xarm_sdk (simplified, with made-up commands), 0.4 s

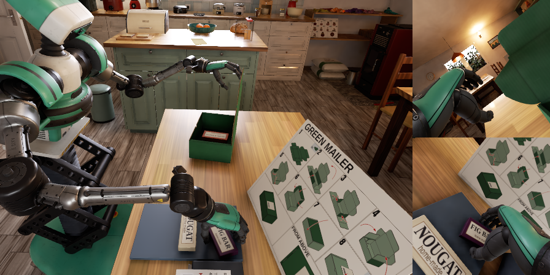R 622 -426 828, 0 0 -100, 94 34 0, 62, tips 15 8 124, 21 85 126, 4 85 126, -13 86 121, -27 88 109. L 698 266 999, 68 -21 -70, -68 19 -71, 65, tips 15 -6 124, 21 -87 126, 4 -87 125, -12 -87 122, -27 -88 110. Base. Camera 570 -871 1400, 1 85 -52, 100 0 3
right.set_servo_cartesian([622.0, -426.2, 827.7, -179.9, -0.3, 109.8])
right.set_gripper_position(551)
right.move_thumb(14.6, 8.2, 124.1)
right.move_index(21.4, 85.4, 125.9)
right.move_middle(4.0, 85.3, 125.5)
right.move_ring(-12.7, 86.1, 121.5)
right.move_little(-27.1, 87.8, 109.2)
left.set_servo_cartesian([697.8, 265.6, 999.4, -134.8, -1.1, -106.5])
left.set_gripper_position(579)
left.move_thumb(15.0, -6.5, 124.4)
left.move_index(20.6, -86.8, 125.5)
left.move_middle(4.5, -86.9, 125.3)
left.move_ring(-12.3, -87.0, 121.7)
left.move_little(-26.7, -87.7, 109.6)
base.move(0.0, 0.0, 0.0)

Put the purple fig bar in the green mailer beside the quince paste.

right.set_servo_cartesian([621.9, -425.9, 827.9, -180.0, -0.3, 109.9])
right.set_gripper_position(467)
right.move_thumb(14.6, 13.2, 125.1)
right.move_index(21.4, 82.4, 125.9)
right.move_middle(4.0, 80.2, 125.5)
right.move_ring(-12.7, 80.9, 121.5)
right.move_little(-27.1, 82.8, 109.2)
left.set_servo_cartesian([697.5, 265.6, 999.7, -134.7, -1.1, -106.5])
left.set_gripper_position(581)
left.move_thumb(15.3, -7.2, 124.2)
left.move_index(20.6, -86.6, 125.5)
left.move_ring(-12.8, -86.9, 121.7)
left.move_little(-27.1, -89.5, 109.5)
base.move(-0.1, 0.0, 0.0)
